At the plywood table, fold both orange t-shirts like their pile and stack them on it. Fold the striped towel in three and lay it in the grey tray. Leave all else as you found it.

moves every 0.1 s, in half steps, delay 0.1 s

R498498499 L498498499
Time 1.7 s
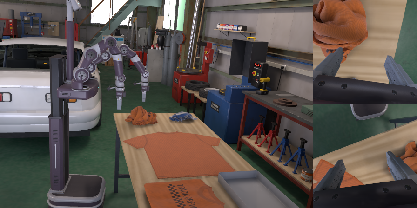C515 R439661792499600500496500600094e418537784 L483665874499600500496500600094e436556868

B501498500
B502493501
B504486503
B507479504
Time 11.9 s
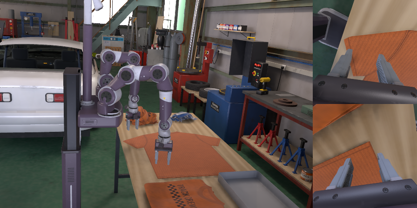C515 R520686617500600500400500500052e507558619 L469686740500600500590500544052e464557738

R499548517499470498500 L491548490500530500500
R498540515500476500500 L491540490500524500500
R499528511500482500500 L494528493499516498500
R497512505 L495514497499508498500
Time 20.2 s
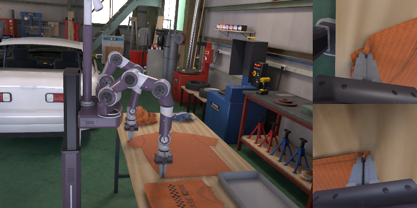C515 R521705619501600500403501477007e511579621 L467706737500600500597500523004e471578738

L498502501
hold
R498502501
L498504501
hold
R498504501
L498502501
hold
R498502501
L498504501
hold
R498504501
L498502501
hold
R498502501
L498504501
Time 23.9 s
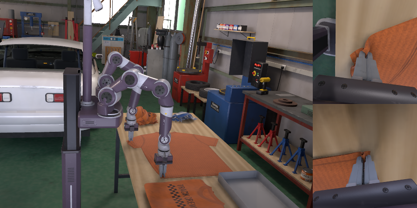C515 R521705619501600500403501477007e511579621 L467706737500600500597500523004e471578738

R500490500499500504500 L500470500
R500486500498500507500 L504454501501500502500
R502480501498500507495 L509446502
R505478503500500506500 L518444505
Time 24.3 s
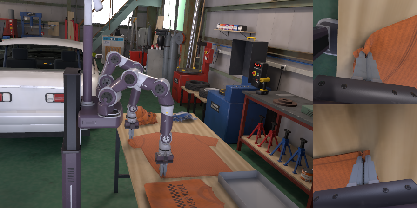C515 R522704619497600499403497477006e510578622 L468700737500600501597500523003e470572737

R507480504500500506500 L523444506
R509482504498500507500 L527448507
R513482502497500505500 L534452509
R514482504499500504500 L538456510
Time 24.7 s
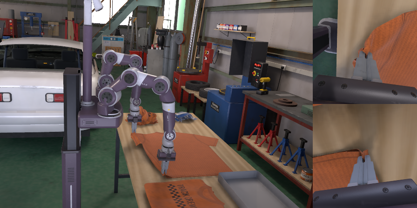C515 R523700619493600498403493477004e511575623 L472689738500600501597500523003e468560737

R514484504500500506500 L538460510
R511488503 L534468509
R507492502499500502500 L525478507
R502494501 L511490503
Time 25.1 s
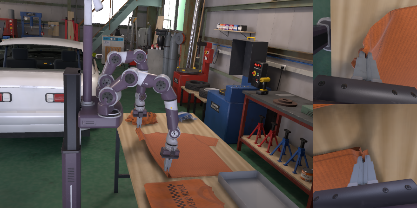C515 R527697620488599497403488477004e511573624 L482679740500600501597500523003e475552738

L502498501
hold
hold
hold
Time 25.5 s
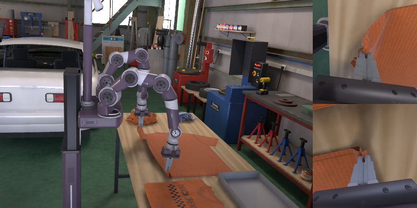C515 R527696620488599497403488478004e511573625 L484678741500600501597500523003e477551738

hold
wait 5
R502496501501500502500 L511488503
R507492504 L525480507
R514488504499500502500 L536476510498500501500
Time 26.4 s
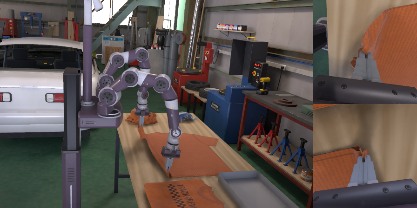C515 R528696620487599497403487477004e512573625 L485677741500600501597500523003e478550739

R518486505 L547474511498500499500
R518488505501500502500 L551478512
R516490506501500502500e501502502 L554480514e516492504
R518492505 L556484515
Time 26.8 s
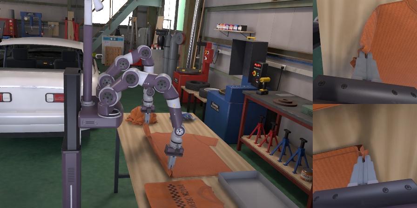C515 R532693621486599497404485477004e512572626 L496672744500600499597501523003e482546740

R520494505 L558488514
R521498507 L558494514
R523496506500500500500 L559498516
R521498507 L558502514
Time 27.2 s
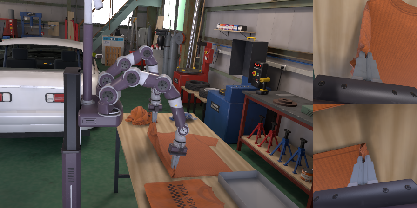C515 R537693622485599497404485477004e513574627 L509670747500600500597501523003e484546741

R519498507 L558504514
R518498505 L558508514
R520502505 L556514515
R518504505499500502500 L554520514
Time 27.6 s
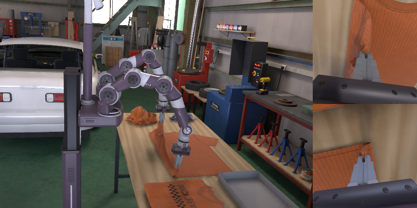C515 R542693624485599497404485478004e514575628 L523672750499600500597501523003e488552742

R518506505 L553524512
R516508506 L551530512
R516508504 L547534511
R514510504 L543538511
